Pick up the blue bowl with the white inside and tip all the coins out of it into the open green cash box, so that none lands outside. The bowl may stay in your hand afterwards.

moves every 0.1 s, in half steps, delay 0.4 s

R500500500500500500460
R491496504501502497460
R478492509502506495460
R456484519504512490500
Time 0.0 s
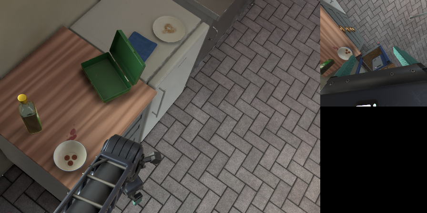C563 R508753313509600498555494417110e451637215

R435482530509518485460
R412484539511524480472
R398490546512528477500
R389500550512530477500
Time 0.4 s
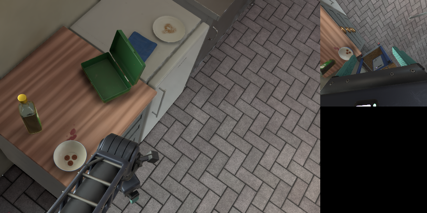C563 R506752314511599499553493416094e449636216

R386512549514530477500e448486522
R389526550514530477500e453486537
R390536549514530477500e454484556
R394548547514532477500e447482581
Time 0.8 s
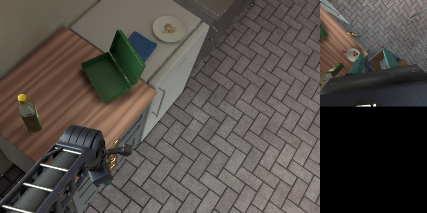C563 R491750321523597502539493408055e436632218

R400560545514532477500e443484600
R409572541513532475500
R416582538513530475500
R427594533513530475500
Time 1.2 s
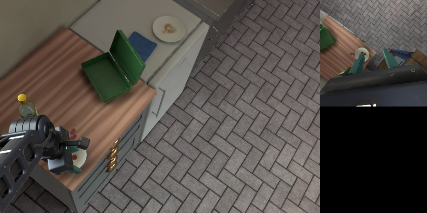C563 R471754330538593505521496402055e427630224

R439602530516532476500
R454612526514532477500e409528689
R467616520514530477500e422544694
R482614514513526479500e435554684
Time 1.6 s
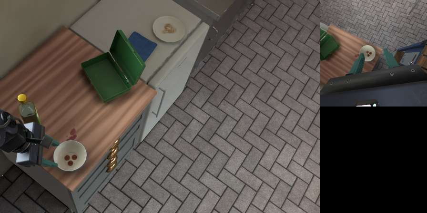C563 R455767337553585503502502400055e416627245

R494604507512524482500e443560663
R501582502510518487500
R506560499507514491500
R506538499504508494500
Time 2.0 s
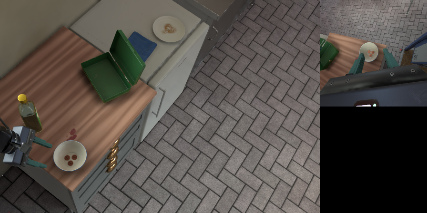C563 R448787341565576499485512402055e400631277

R504526500
R503514501501502497500
hold
R500502500
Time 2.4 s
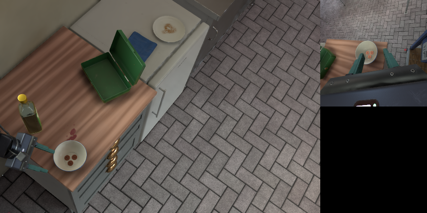C563 R448801342571570496475519405055e391641302

hold
hold
R500502500
R504512500
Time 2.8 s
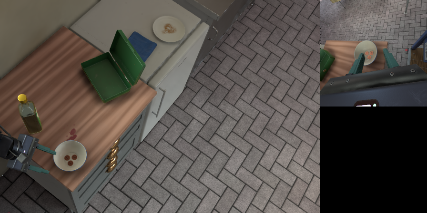C563 R448804342572569495474520405055e389644307

R509526501
R518546501
R527562502
R537574500
R545576498
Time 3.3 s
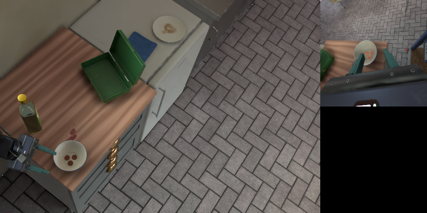C563 R449805342572569495474520405055e389645308

R544568496e485566582
R540556496e488558568
R531540496e493544549
R523530499e498532536
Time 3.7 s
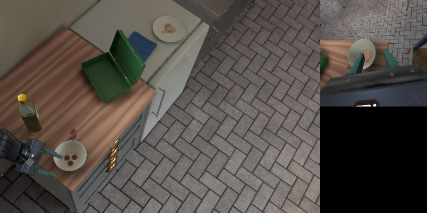C563 R454816342572569495474520405055e386653320

R513516499e500518520
Re499508509
hold
R500500500500502500460
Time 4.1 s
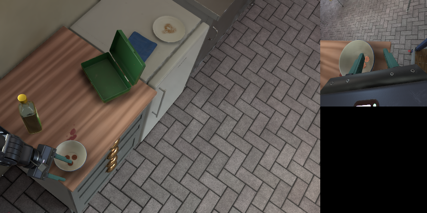C563 R460825341572569495474520405055e384664333

R500500500500502500460
R500500500500500500460
hold
hold
R500500500500500500468
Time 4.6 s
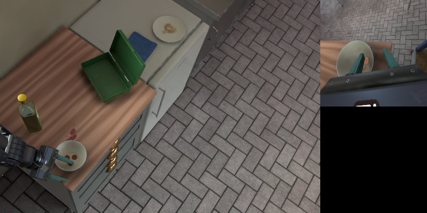C563 R461827341572569495474520405055e384666336

R500500500
hold
hold
hold
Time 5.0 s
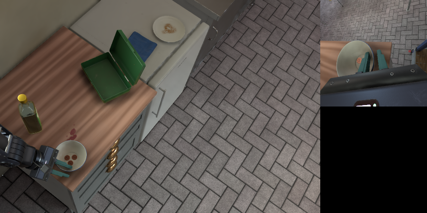C563 R461827341572569495474520405015e384666336

hold
hold
hold
R502486499
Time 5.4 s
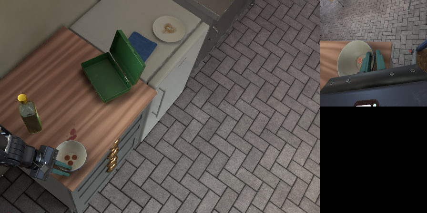C563 R461827342572569495474520406015e383666336

R504466500
R511438506500496500500
R520418516500490500500
R533410536499478503500
R548418556495468504500
R557434578491460508500e546456446
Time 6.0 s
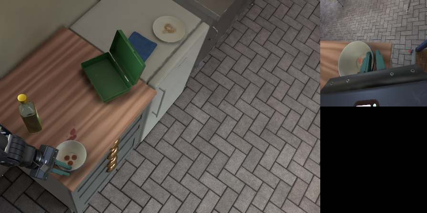C563 R461825341572570494474519405014e385664334

R561452592486460508500
R558466606484462509500
R557474613484466509500
R553480619483468507500
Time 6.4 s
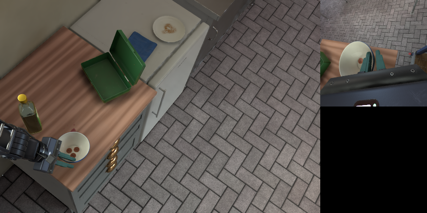C563 R467811347570571501484517403014e392651320

R552484621483470507500
R548488623483472505500
R546490624484476504500
R542494624484478504500
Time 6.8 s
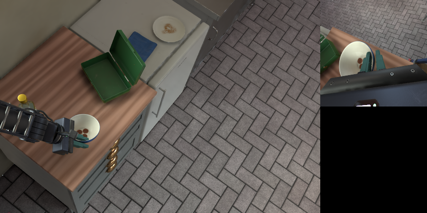C563 R477805364565576509507506400014e400649317

R540494624484478504500
R535496624483480505500
R532494621482482503500
R528496612484486503500
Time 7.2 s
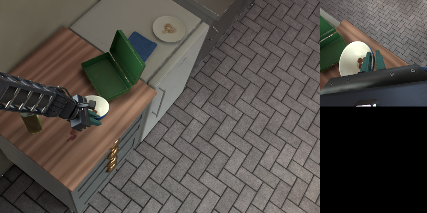C563 R486803385560579510524494403014e411652322

R522496597487490501500
R517496575490492502500
R510496554
R506496530496496502500
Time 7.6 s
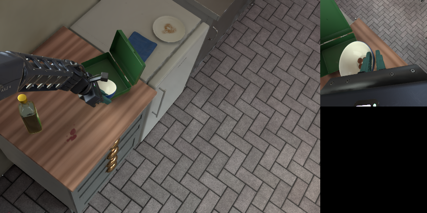C563 R493803407557582507535484408014e425659330

hold
R499496503
R497496499503500501500
hold
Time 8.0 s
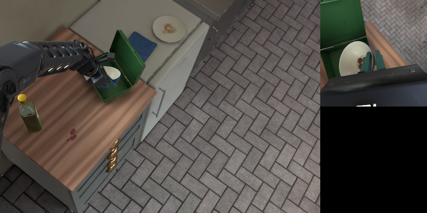C563 R497803421556583504540477411014e432666336

hold
R501496502498496501500
R503494503494490501500
R507490506487484501500
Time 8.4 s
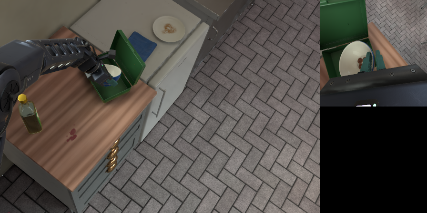C563 R497803423556583503541476412014e433666337

R509488507483478501500
R511486511477474501500
R513486514473470498500
R514486518471468497500
